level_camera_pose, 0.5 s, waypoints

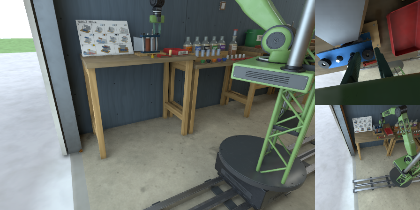R -4 55 1596, 0 100 0, 90 0 44, 37. Base. Camera 1018, 0 40 92, 100 -1 0
R499514649500600500590500544037 B500500500

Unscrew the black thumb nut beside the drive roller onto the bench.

R499514649500600500590500544000
